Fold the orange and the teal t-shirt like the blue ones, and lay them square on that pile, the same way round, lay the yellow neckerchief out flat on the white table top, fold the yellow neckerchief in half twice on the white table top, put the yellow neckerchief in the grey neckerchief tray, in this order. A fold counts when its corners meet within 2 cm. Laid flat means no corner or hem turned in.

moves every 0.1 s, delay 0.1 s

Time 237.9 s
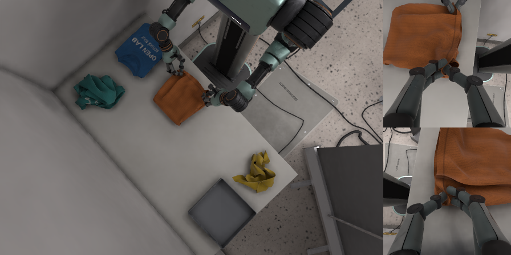C584 R489823354534582454435486426000t500492645i512507647m488513645e519745435 L522813322456585530566507575000t500501644i512492648m488487645e598746363

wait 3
Rt500525485i500478488m500485494
Rt500511493i500491494m500493498
Rt500494499i500506498m500502501
Rt500488501i500512500m500506502
Rt500486501i500513500m500507502
hold
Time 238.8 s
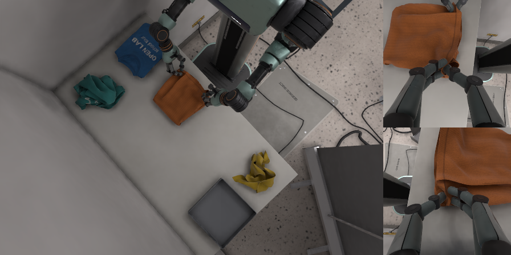C584 R489823354534582454435486426008t500488644i512511646m488515645e519745435 L522813322456585530566507575000t500501644i512492648m488487645e598746363

Rt500496500i500504500m500502500
hold
Rm500499500
Rt500504499i500497499m500496499
Rt500508497i500494498m500494498
Rt500510497i500492498m500492498
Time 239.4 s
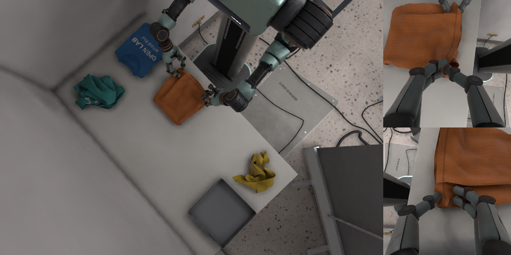C584 R489823354534582454435486426023t500479645i512520646m488519646e519745435 L522813322456585530566507575000t500501644i512492648m488487645e598746363

Rt500506498i500495499m500495499
Rt500502500i500498500m500498500
Rt500499502
Rt500498502i500501501m500501501
Rt500498501i500501501
hold
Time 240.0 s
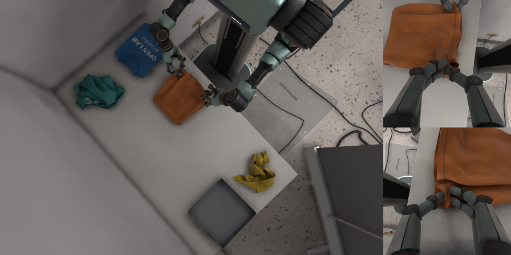C584 R489823354534582454435486426011t500485644i512514646m488513646e519745435 L522813322456585530566507575000t500501644i512492648m488487645e598746363

hold
R500499500t500506498i500495499m500495499
R500498500t500515494i500488496m500488496
Rt500524488i500481492m500481492
Rt500522488i500481492m500481491
Rt500521488m500481491
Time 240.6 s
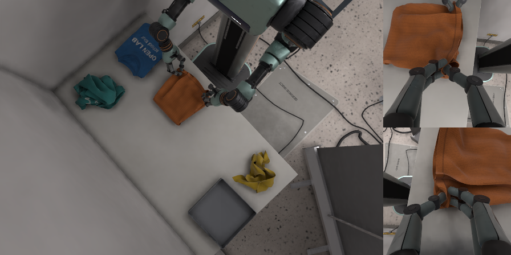C584 R489823354534582454435486426000t500492642i512508644m488509645e519745435 L522813322456585530566507575000t500501644i512492648m488487645e598746363

Rt500521488
Ri500484492
Rm500481491
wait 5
R499498500 L500499500
R499496501 L500498500
R497492501 L500496499500500501500
R496488501501500501500 L500495498499500501500
